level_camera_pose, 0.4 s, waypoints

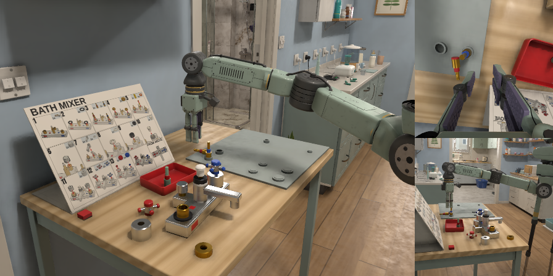R -39 388 1106, 0 100 0, -45 0 -89, 32. Base. Camera 495, 0 34 94, 100 0 0
R490597527500600500455500411032 B500500500

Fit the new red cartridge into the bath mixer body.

R490597526500600500454500411032 B514471500
